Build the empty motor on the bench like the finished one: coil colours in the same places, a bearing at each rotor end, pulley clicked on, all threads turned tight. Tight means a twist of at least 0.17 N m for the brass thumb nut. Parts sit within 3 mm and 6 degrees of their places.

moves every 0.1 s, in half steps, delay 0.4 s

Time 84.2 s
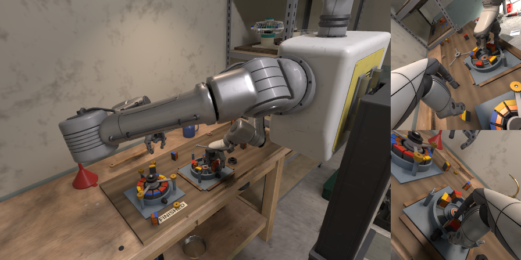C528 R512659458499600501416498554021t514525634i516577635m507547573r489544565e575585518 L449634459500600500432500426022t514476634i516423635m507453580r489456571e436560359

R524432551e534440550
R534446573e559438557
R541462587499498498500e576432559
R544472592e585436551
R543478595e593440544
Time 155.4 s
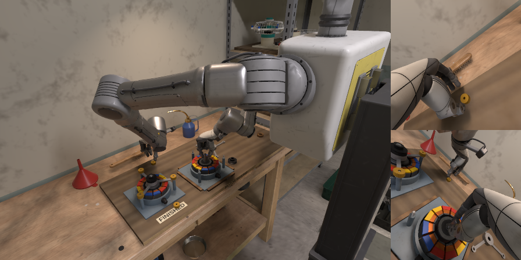C528 R502651465498600499417499556002t516538634i517563635m507548567r489546560e573576521 L437660484500600500567500426039t514477634i525422635m507422635r489457572e440552397

Rt498488500i499512500m500497506r500499507
Rt498490500i499510500m500499507r500499506
Ri500506500m500500507r500499505
Rr500499504
Rm500501503
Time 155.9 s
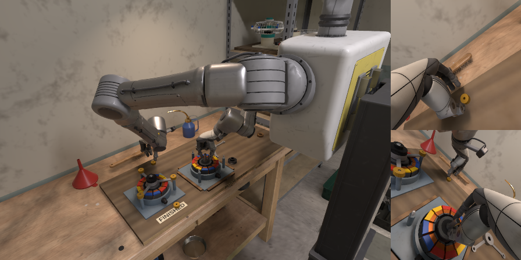C528 R502651465498600499417499556014t515529634i517573635m507547571r489545564e573576521 L437660484500600500567500426039t514477634i525422635m507422635r489457572e440552397

R502496499
R503482501e496486505
R504464503e497474511
R503444514e502458520
R506436531500498500500e515444531
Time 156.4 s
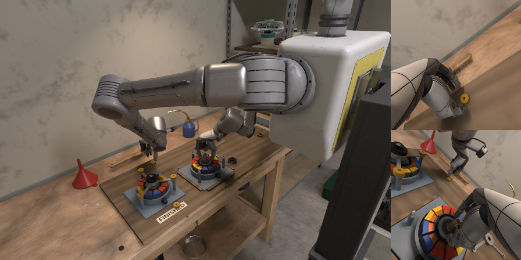C528 R502651465498600499417499556026t514521634i517580635m507547580r489544571e573576521 L437660484500600500567500426039t514477634i525422635m507422635r489457572e440552397

R510446559500494500500e539438542
R514460586500490500500e564436549
R516472603500490500500e575436548
R515476606500490500500
R514480604500490500500
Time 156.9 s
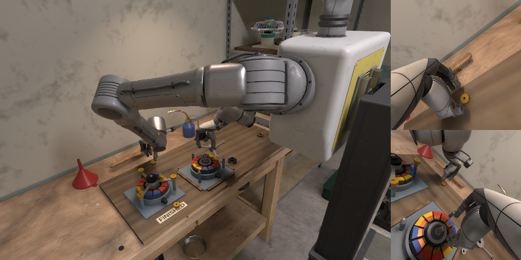C528 R502639470498600499416498554026t514521634i517580635m507547580r489544571e574568525 L437660483500600500567500426039t514477634i525422635m507422635r489457572e440552397

R514482604502492499500
R514484604502492499500e561454519
R513486602500490500500e556454515
R514488604500490500500e547456511
R513488605500492500500
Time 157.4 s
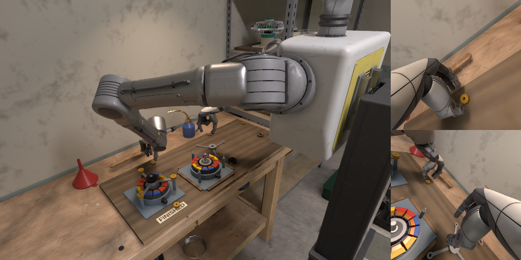C528 R506633497498600499412499547026t514521634i517580635m507547580r489544571e593553537 L437660484500600500567500426039t514477634i525422635m507422635r489457572e440552397

R513492605500492500500
R513494602502492499500
R515500601502490499500
R512502596502492499500
R510508577500494500500
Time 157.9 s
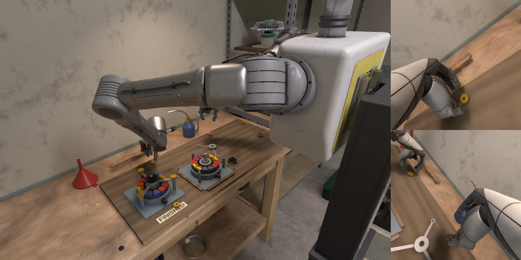C528 R509630526499600499408499539026t514521634i517580635m507547580r489544571e608541541 L437660484500600500567500426039t514477634i525422635m507422635r489457572e440552397

R507512553501496502500
R504508528503498501500
hold
hold
R502498495500500500500
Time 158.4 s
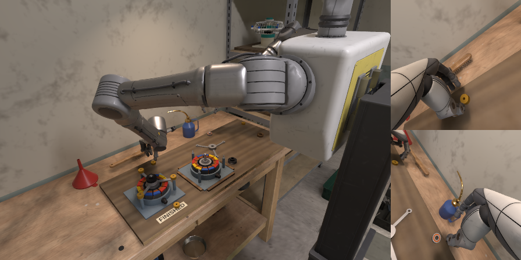C528 R512631550500600499405500532026t514521634i517580635m507547580r489544571e612535541 L437660484500600500567500426039t514477634i525422635m507422635r489457572e440552397

hold
R501498497
hold
hold
hold
R500500496
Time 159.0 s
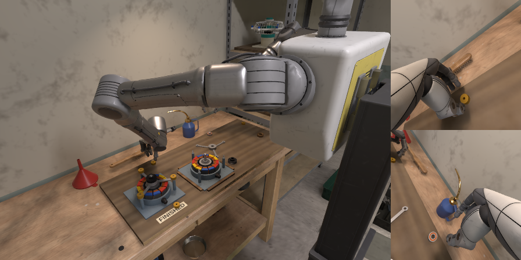C528 R512632553500600500405500531026t514521634i517580635m507547580r489544571e612535541 L437659484500600500567500426039t514477634i525422635m507422635r489457572e440552397

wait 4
Re505524502
Re516544500
R503498496e522554499
Re523562496
Re522566495
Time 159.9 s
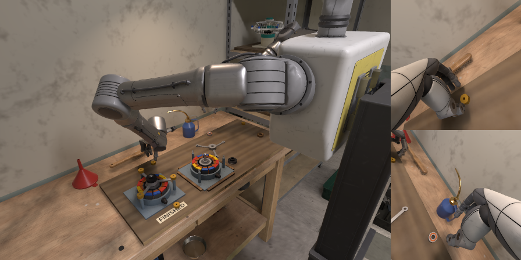C528 R512633553500600500405500531026t514521634i517580635m507547580r489544571e612535541 L437660484500600500567500426039t514477634i525422635m507422635r489457572e440552397

Re520566491
Re517568489
Re510572485
Re508576482
Re505562484
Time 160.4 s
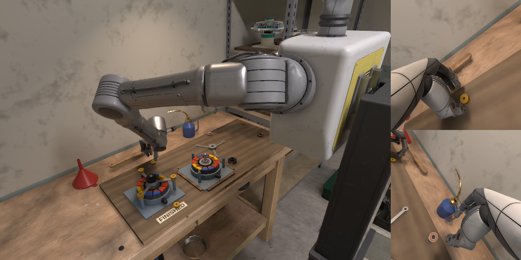C528 R512632552500600500405500531026t514521634i517580635m507547580r489544571e619549540 L437659484500600500567500426039t514477634i525422635m507422635r489457572e440552397

hold
hold
R501498497
hold
hold
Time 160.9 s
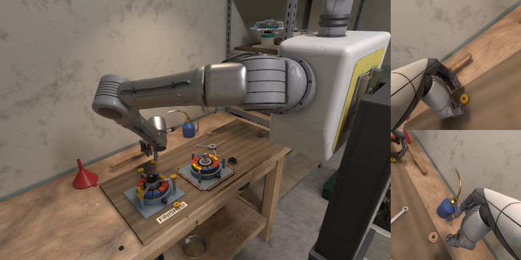C528 R512632552500600500405500531026t514521634i517580635m507547580r489544571e624567536 L437660484500600500567500426039t514477634i525422635m507422635r489457572e440552397

Rt500498501i500504501m499500503
Rt498489502i502513502m499503519
Rt496479501i505520501m498520541
Rt496474498i506522499m499546548
Rt497480497i507518497m501555533
Rm502542511
Ri502505499m501523501
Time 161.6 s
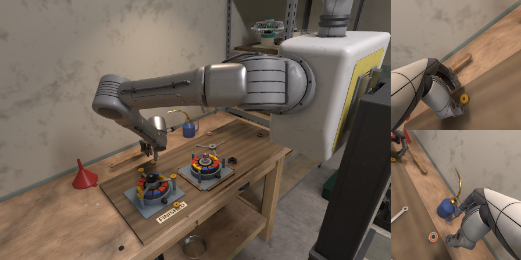C528 R512633552500600500405500531033t513517635i517586637m506547587r489544571e624568536 L437659484500600500567500426039t514477634i525422635m507422635r489457572e440552397

hold
Rm500504500
Rt501504501i500496501m500499500
Rt501508501i500493501m500494500
Rt502510501i500491500m500491500
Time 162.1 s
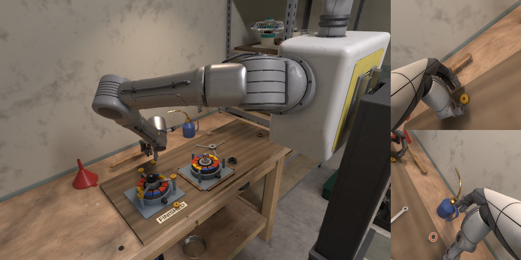C528 R512633552500600500405500531103t509490633i525612635m506609635r489544571e624567536 L437660484500600500567500426039t514477634i525422635m507422635r489457572e440552397

Rt502511500i500490500m500490500
Rt502510500i500490500m500490500
Rt502510500i500490500m500490500
Rt502510500i500490500m500489500
Rt502511500i500490500m500489500
